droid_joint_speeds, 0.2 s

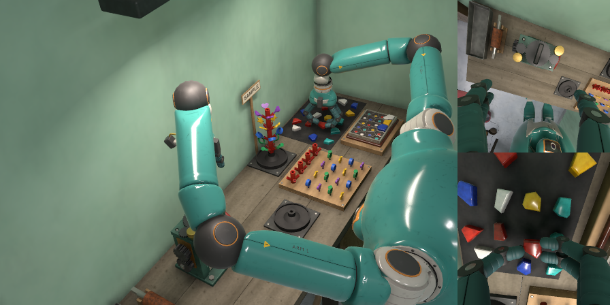R joints -29 100 40 98 -80 76 9, 373 -556 25, 1 0 -100, -100 5 -1, 21, tips 0 -22 130, 12 17 131, -12 17 131. L joints 131 49 -62 79 -72 114 -23, 501 78 307, 0 0 -100, 0 -100 0, 126, tips 0 75 145, 12 -74 147, -12 -74 147. Torso joints 399. Base. Camera 78 821 1080, 34 -70 -63, -93 -34 -13

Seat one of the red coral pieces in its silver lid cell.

[-0.05, -0.58, 0.72, 0.50, -0.26, 0.71, -1.51, 0.95, 0.000, 0.000, 0.000, 0.000, 0.000, 0.000, 0.000, 0.000, 0.000, -0.01, 0.00, 0.00, -0.01, 0.00, 0.00, -0.01, 0.00, 0.000, 0.000, 0.000, 0.000, 0.000, 0.000, 0.000, 0.000, 0.000, 0.002, 0.000, 0.000, 0.00]
